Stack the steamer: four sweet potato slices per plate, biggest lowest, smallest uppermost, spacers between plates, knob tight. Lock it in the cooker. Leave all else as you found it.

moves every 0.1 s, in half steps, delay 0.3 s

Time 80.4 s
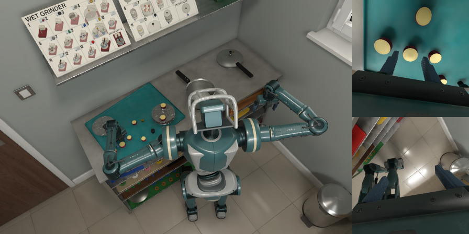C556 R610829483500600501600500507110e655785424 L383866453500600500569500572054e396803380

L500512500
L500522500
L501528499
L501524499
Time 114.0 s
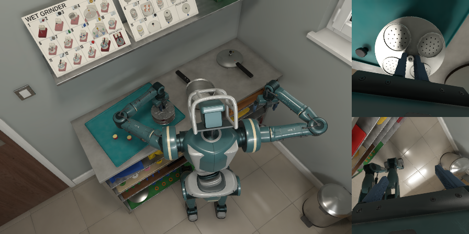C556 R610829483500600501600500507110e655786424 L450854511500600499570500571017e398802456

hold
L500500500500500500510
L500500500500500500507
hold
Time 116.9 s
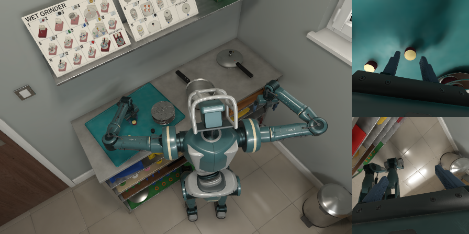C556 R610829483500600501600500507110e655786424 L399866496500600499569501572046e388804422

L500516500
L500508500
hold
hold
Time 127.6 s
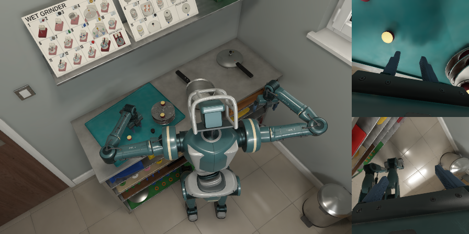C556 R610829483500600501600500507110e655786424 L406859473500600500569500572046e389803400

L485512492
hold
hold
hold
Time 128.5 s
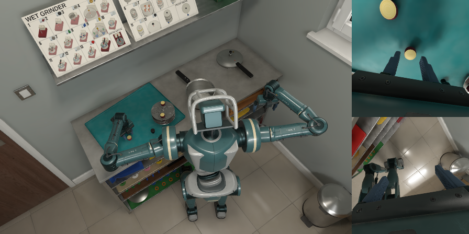C556 R610829483500600501600500507110e655786424 L393866466500600500569500572046e391802391

L500524500
L500516500
L500508500
hold
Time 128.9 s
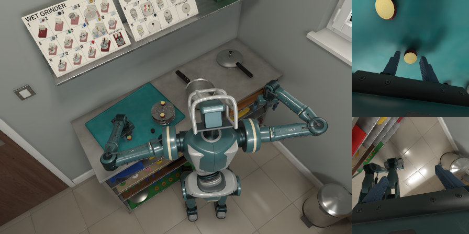C556 R610829483500600501600500507110e655786424 L393870466500600500569500572046e391802392

hold
L500500500501500501481
hold
hold
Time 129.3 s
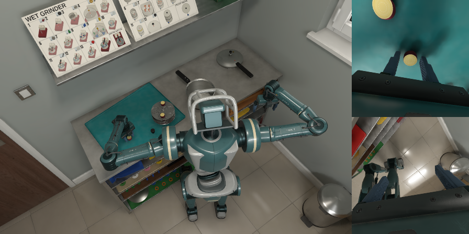C556 R610829483500600501600500507110e655786424 L393872466500600500569500572046e391802392

hold
L500496500
L501484501
L506468505500500500497
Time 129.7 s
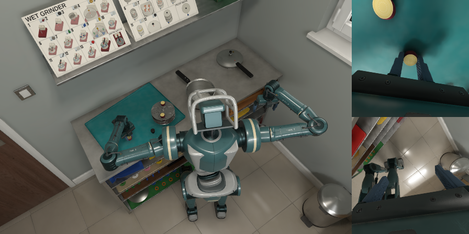C556 R610829483500600501600500507110e655786424 L393872466500600500569500572029e391802392

L526450518
L551438533
L567442545
L576450550499500499500
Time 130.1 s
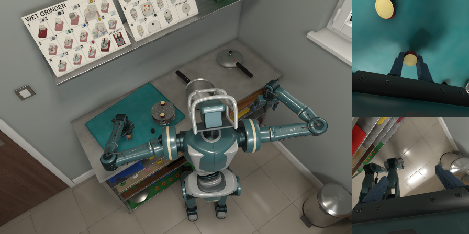C556 R610829483500600501600500507110e655786424 L394867466500600500569500572029e391802392

L581458551
L582464552
L584470554
L585474555
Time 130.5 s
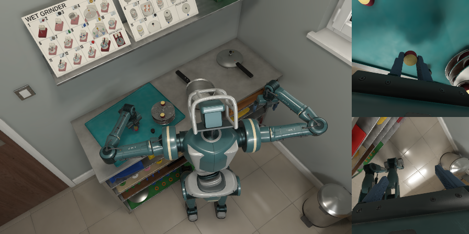C556 R610829483500600501600500507110e655786424 L407857474500600500569500572029e389802401

Re500500500 L586476556e508492602
L586478556e517486604
L586482556
L586490556
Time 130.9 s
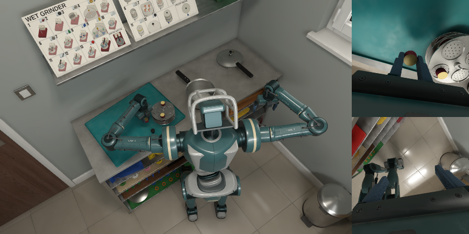C556 R610829483500600501600500507110e655786424 L424850486500600500569500572029e387803421

L588494555
L588500555
L584514554
L575528549
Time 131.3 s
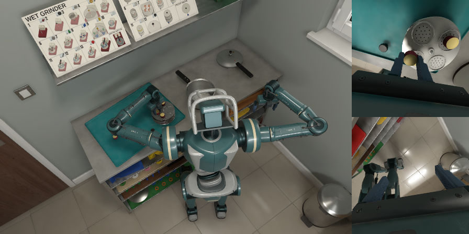C556 R610829483500600501600500507110e655786424 L442846498499600500569500572029e392800443

L547536532
L521534513e512506516
L503522503
hold
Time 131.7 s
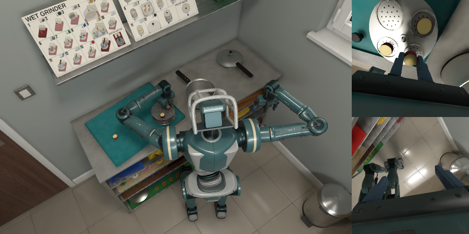C556 R610829483500600501600500507110e655786424 L461849510500600500569500572029e402801462

hold
hold
L501500499
L503502497
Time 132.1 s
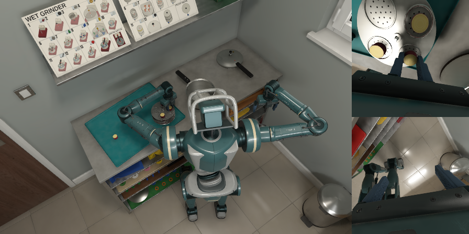C556 R610829483500600501600500507110e655785424 L462853511500600500569500572029e404802464

L501506499
L500508500500500500510
hold
hold
hold
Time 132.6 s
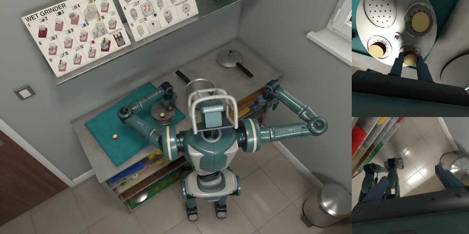C556 R610829483500600501600500507110e655785424 L463854511500600500569500572029e404802464

L499498499
L499484499
L490468496500500500507
L461462484
L430466470
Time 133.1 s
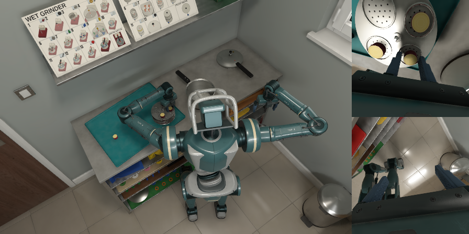C556 R610829483500600501600500507110e655785424 L463854511500600500569500572039e404802464

L412482461
L403496458
L401504457
L401508457
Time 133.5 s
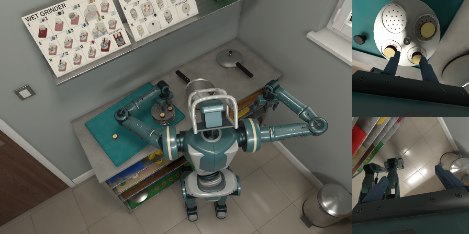C556 R610829483500600501600500507110e655785424 L457848508500600500569500572046e399800457

L401512457
L401516457
L403518458
L403518458
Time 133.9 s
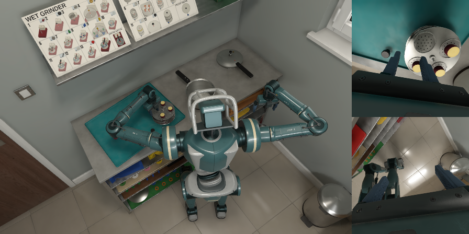C556 R610829483500600501600500507110e655785424 L434848498500600500569500572046e390802438

L403520458
L404522457
L406522458e504502439
L404524457e506504443
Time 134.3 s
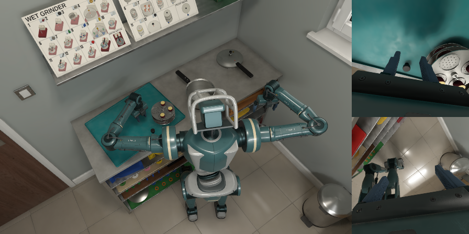C556 R610829483500600501600500507110e655785424 L414851489500600500569500572046e387802419

L404526460e505504453
L404528460e505500459
L407530459e505498467
L414530461e504498474
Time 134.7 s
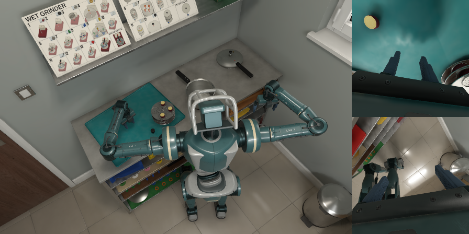C556 R610829483500600501600500507110e655786424 L393856480501600500569500572046e388803405

L435528471e501500484
L458522484e501500496
L481512494e500502497
L494504497
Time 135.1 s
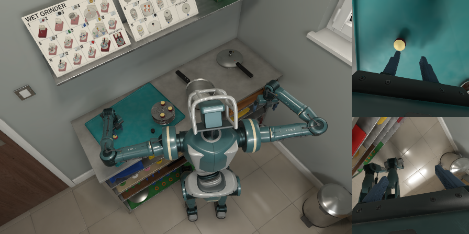C556 R610829483500600501600500507110e655786424 L376862472501600500569500572046e389803398

hold
hold
L501506499
L501512499
